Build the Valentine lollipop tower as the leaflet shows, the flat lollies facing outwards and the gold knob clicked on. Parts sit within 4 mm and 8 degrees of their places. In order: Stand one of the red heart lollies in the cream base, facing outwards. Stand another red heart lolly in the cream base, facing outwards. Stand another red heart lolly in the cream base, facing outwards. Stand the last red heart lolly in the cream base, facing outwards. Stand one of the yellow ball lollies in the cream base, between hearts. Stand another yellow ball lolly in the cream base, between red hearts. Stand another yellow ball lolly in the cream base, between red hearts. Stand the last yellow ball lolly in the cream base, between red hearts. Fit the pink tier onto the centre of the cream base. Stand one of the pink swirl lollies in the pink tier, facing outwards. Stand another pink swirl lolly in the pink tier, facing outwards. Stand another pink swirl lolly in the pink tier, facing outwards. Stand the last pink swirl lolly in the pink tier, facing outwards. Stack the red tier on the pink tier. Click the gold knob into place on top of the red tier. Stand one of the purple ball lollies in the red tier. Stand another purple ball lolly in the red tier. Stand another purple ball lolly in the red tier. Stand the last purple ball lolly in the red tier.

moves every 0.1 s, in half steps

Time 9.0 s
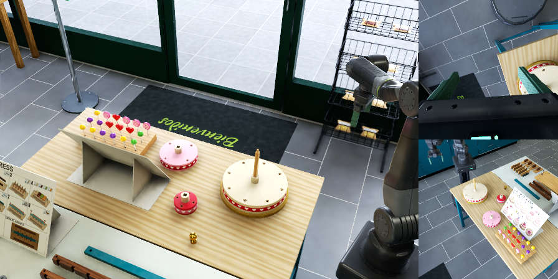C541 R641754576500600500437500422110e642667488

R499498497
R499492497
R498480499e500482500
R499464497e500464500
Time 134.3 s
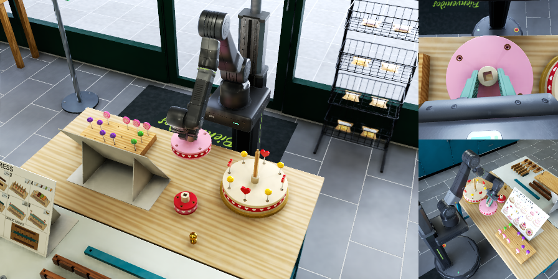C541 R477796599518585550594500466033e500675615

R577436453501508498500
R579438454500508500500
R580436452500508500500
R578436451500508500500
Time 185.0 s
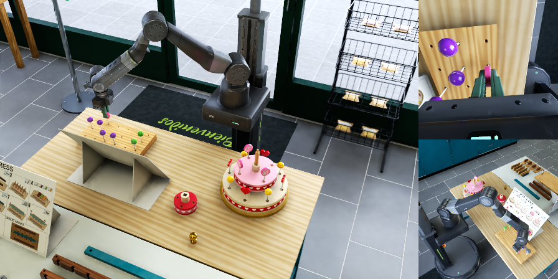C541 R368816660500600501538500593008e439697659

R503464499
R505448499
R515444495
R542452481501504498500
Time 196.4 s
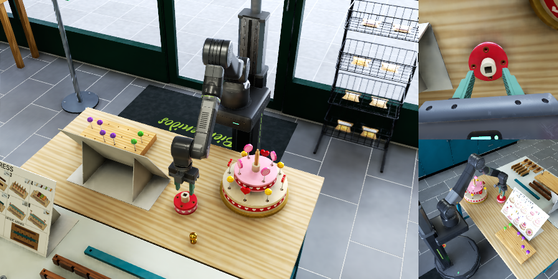C541 R471816537500600500590500457051e503692595

R500538500
R499538502
R501534503
R501528503
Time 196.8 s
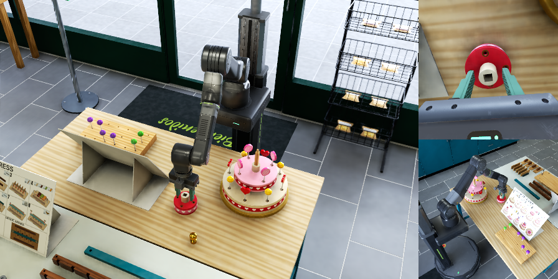C541 R471824537500600500590500457051e502697592

R500514500
R499504502
hold
R501498503500500500460
R502498501500500500460
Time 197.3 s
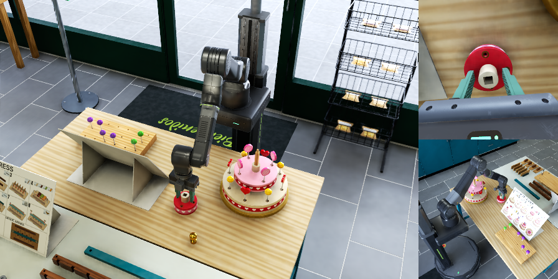C541 R470826537500600500590500457051e501698591

R502498501500500500460
hold
R499498502500500500460
R499498502500500500490
R499496502500500500490
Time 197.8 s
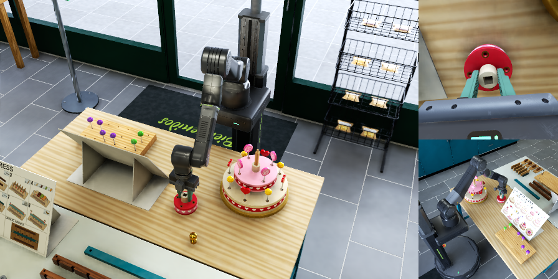C541 R470826536500600500590500457033e502699591

R501482503500500500490
R503464502
R513442505
R523426509
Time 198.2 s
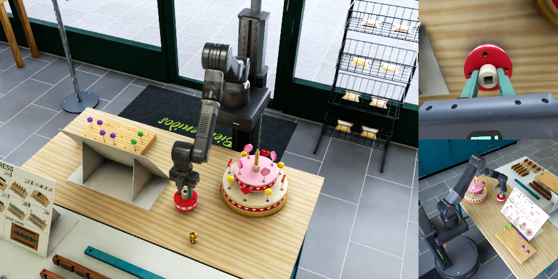C541 R472819537500600500590500457033e503694594

R532410512500502500500
R538400511
R543398514
R551402516
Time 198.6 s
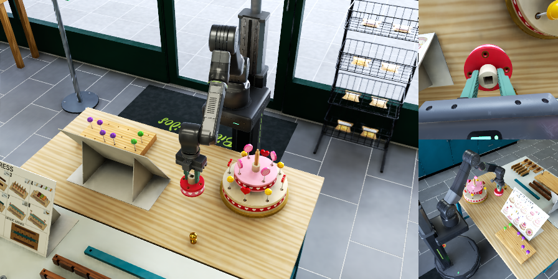C541 R480798539500600500590500457033e510681604

R560408520
R568414522501502498500
R577422523
R585430525
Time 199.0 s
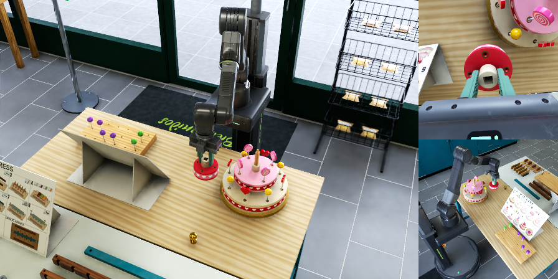C541 R494780543501600500590499456033e518670617

R591438527
R592444529
R595448529500502500500
R595450529
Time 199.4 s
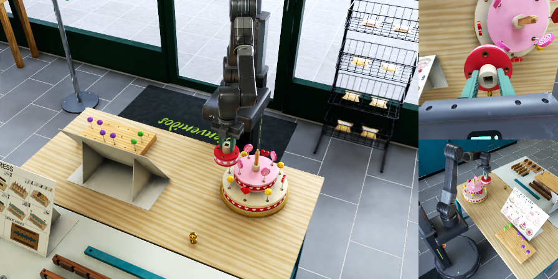C541 R512769548500600500590500455033e527663628

R595450529
R595452529
R592468529
R582490526501502498500
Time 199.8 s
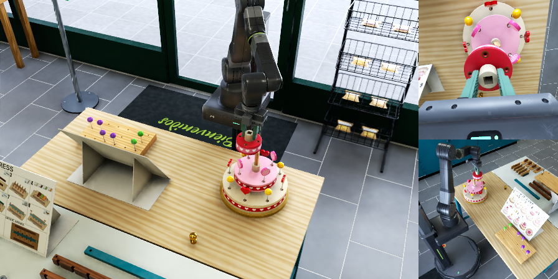C541 R535758555500600500589500455033e533659638

R552514517
R521528508
R502522504
hold
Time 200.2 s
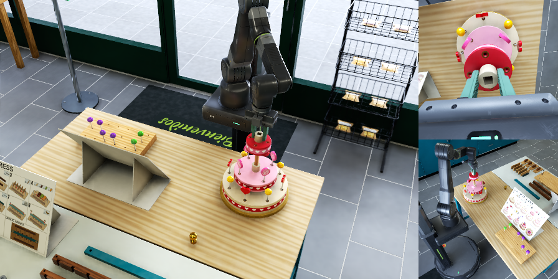C541 R542763557501600501589500454033e536659637

R499498502
R499498502
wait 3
R496498502
hold
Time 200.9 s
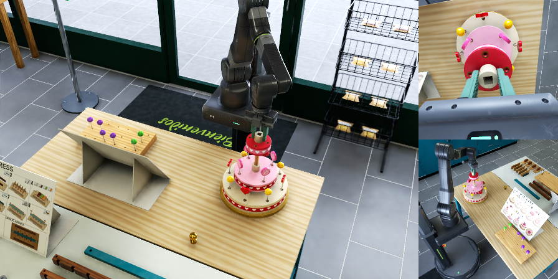C541 R542763557501600501589500454033e536659637

hold
hold
R499502502
R501506503
R500508504
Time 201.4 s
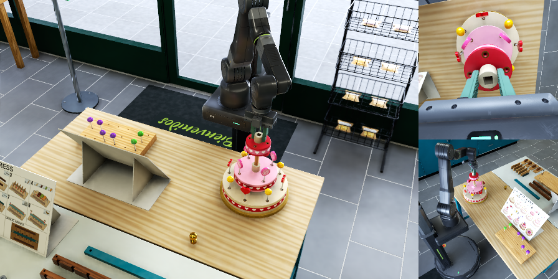C541 R542763557501600501589500454033e536660637

R498508503497500501500
R498510503
R500510504
R498510503
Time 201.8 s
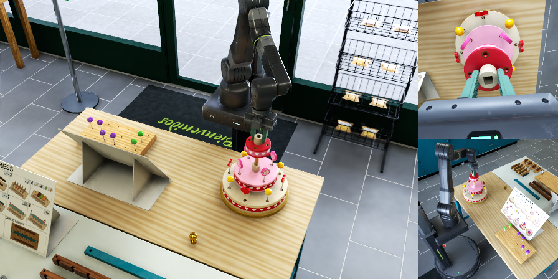C541 R542766557500600499589500454033e536660637

R499510502
R499510502
R499508502
R499508502
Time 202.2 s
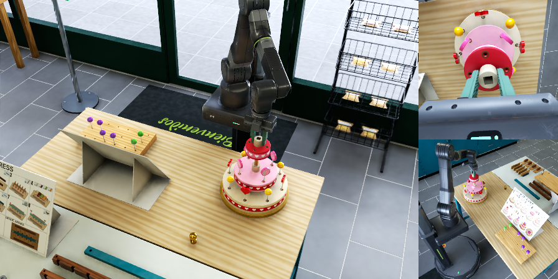C541 R542768557500600499589500454033e537660635

R498508503
R498510503
R499510502
R499508502
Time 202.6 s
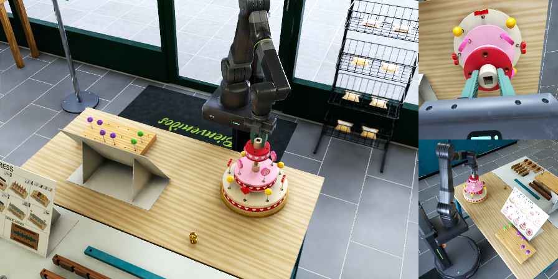C541 R542771557500600499589499454033e537661634

hold
hold
hold
R498512503
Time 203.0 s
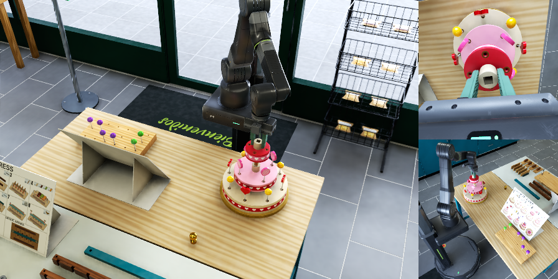C541 R542772557500600499589499454033e537661634

R498526503
R499538502502500501500
R499542502
R498538503
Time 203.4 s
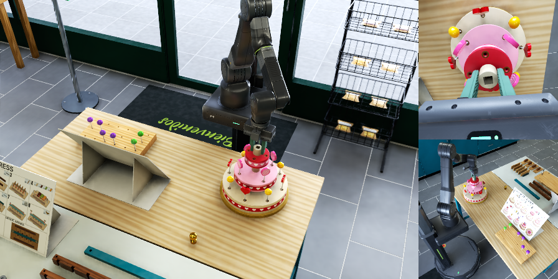C541 R542781557500600500589500454033e538663629

R498528503
R498518503
R498514503
hold
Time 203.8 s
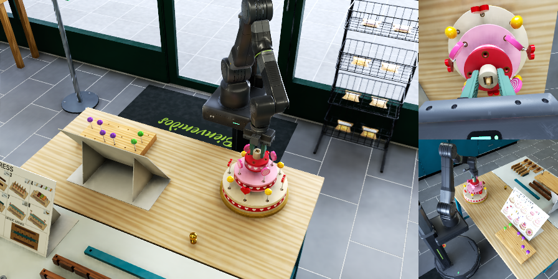C541 R542785557500600500589500454033e539665627

hold
hold
R498498503500498500517
hold
hold
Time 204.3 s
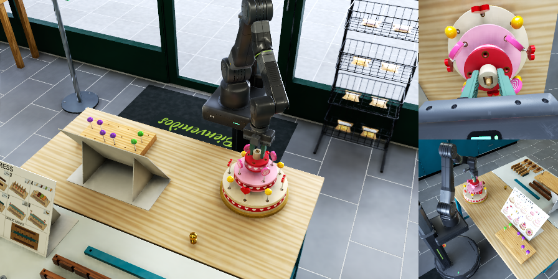C541 R542785557500600500589500455033e539665626

hold
hold
hold
R499490502
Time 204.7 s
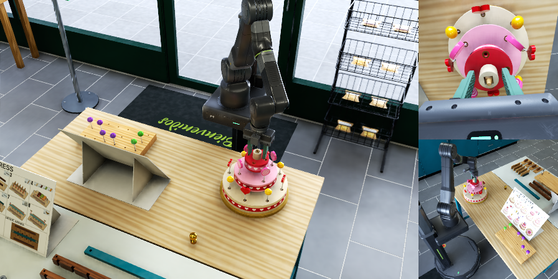C541 R542785557500600500589500455050e539665626

R499474502
R495456497
R489442491
R472458474
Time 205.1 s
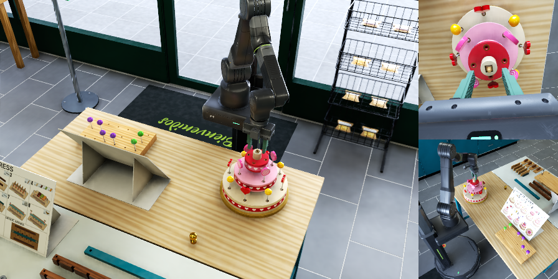C541 R540775555500600500589500455050e537663630

R446496449
R432530431500500500497
R428544426
R430548430500498500500
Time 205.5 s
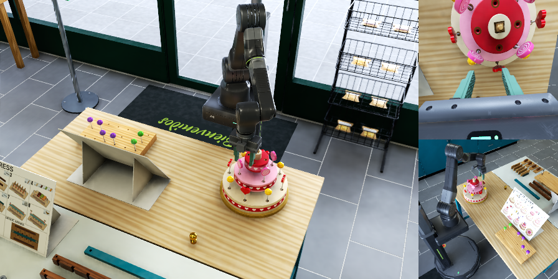C541 R526782540500600501589500455050e533669618

R431548433
R432548431
R432548431
R432548431497498501500
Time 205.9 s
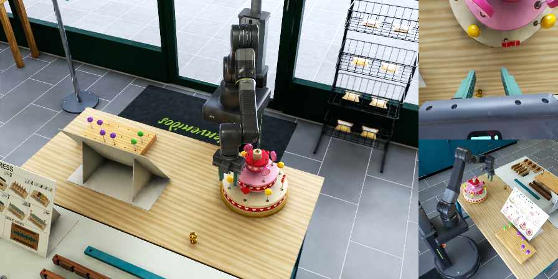C541 R511793525501600501590500456047e527681602

R431548433
R431548433499498502497
R432548431
R433548432
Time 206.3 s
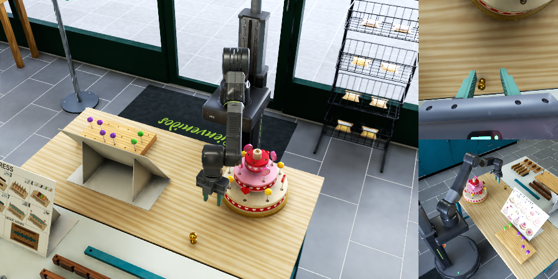C541 R496803510500600501590501457044e519697589

R433548432497500501500
R434548435
R438548437
R450546451
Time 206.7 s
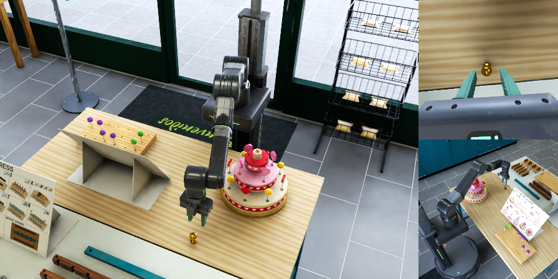C541 R483814495500600501590500457044e511719578

R471540471498498499500
R487526487
R495510497
R499502502499500502500
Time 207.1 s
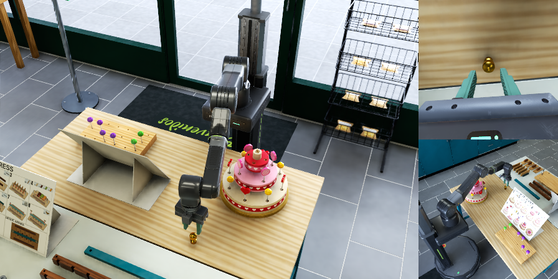C541 R480819492500600500591500458044e509729575

hold
hold
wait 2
R501496503
hold
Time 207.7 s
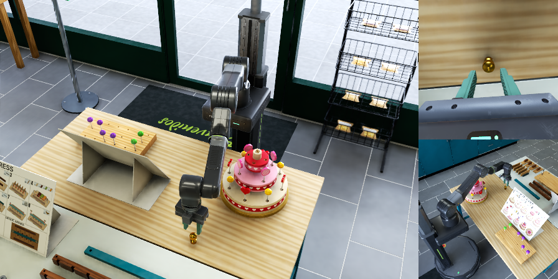C541 R480819492500600500591500458044e509729575

hold
hold
R501512503
R501528503
R501538503501500498500
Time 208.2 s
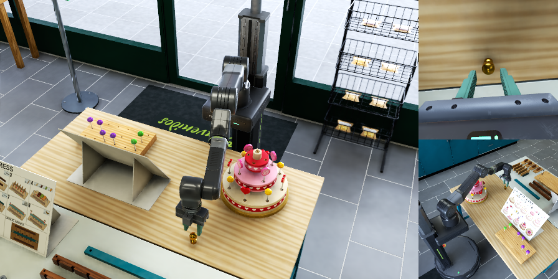C541 R480822492500600500591500458044e509731574

R500538500
R499536502
R499528502
R501516503
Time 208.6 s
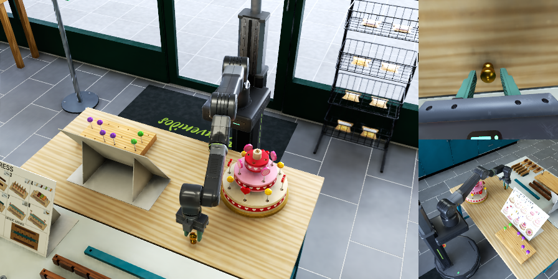C541 R480830492501600501591500458044e509736573

hold
hold
R498496503500502500460
R498496503500502500460
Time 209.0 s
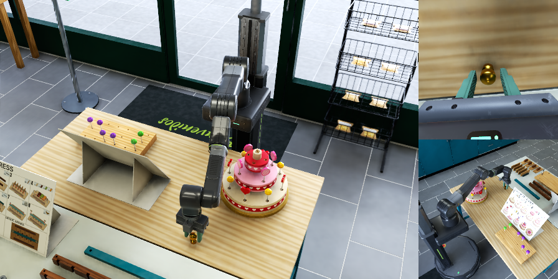C541 R480831492500600501590500457044e509737573

R499498502500500500460
hold
R501498503
R501498503498500499471
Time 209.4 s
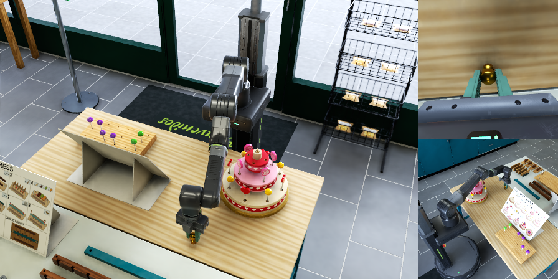C541 R480831492501600501590500457026e509737573

R501494503
R500482504
R503468507
R515456518
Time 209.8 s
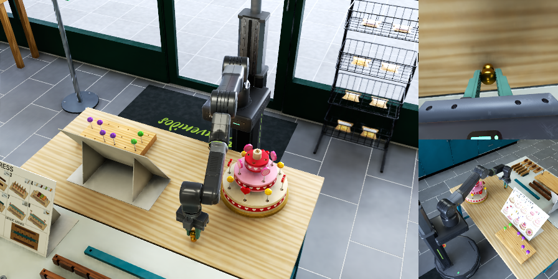C541 R481827493501600500590499457026e509734574

R531450535
R545442550
R553436560
R558434563
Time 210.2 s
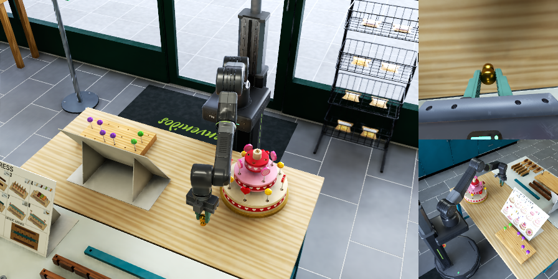C541 R489816502501600500590499457026e514713580

R558436563
R558436563
R558434563
R558434563
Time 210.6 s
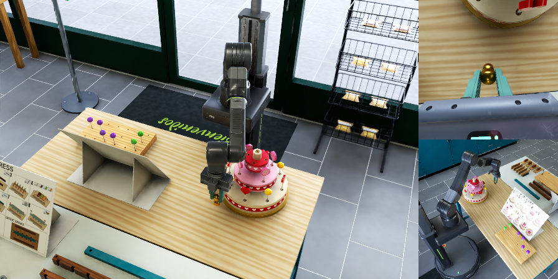C541 R504800517501600500590499457026e521694591

R557436564
R557436564
R558436563
R558434563
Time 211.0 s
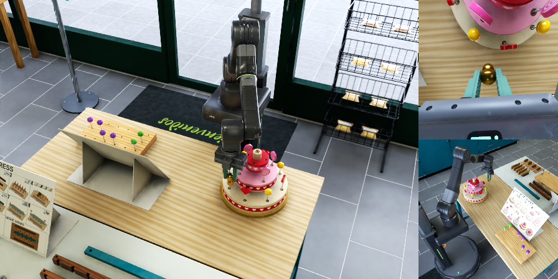C541 R517787530501600500590499457026e528679605

R558434563
R558436563
R558436563
R557436564
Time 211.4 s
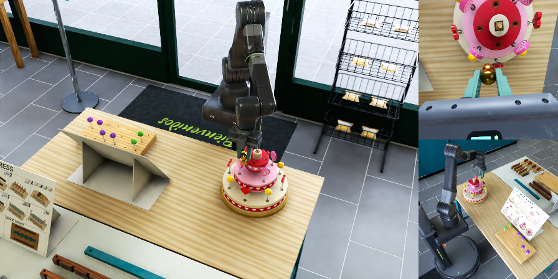C541 R529773543501600500590499457026e533668621

R557440564
R557452564
R556470559
R535498539
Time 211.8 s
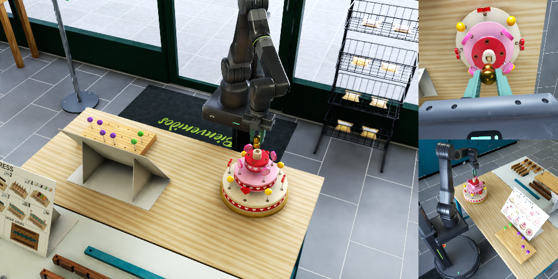C541 R541765556500600500590500457026e536660635

R513520517
R501520503
hold
hold
hold
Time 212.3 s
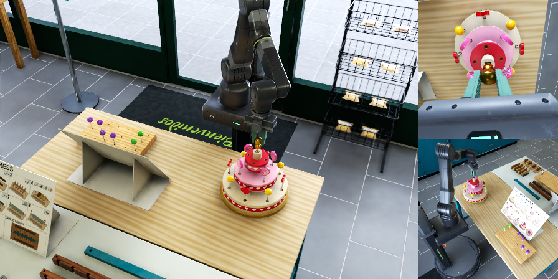C541 R542768557501600500590499457026e536660635

R499500502
R497506501
R496508502499500502500
R498508503
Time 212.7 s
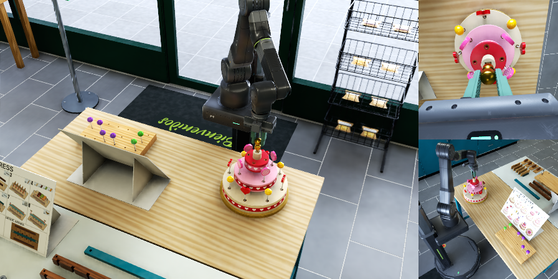C541 R542769557500600500590500457026e537661635

R501508503
R499510502
R499510502
R498508503
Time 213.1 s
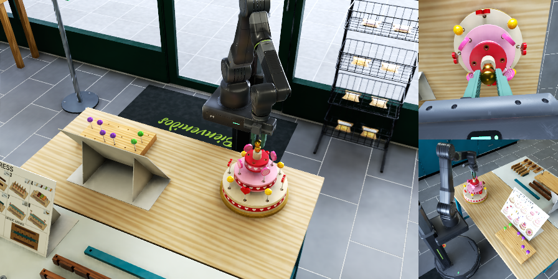C541 R542772557500600500590500457026e537661634

R498508503
R499508502
R499508502
R498508503
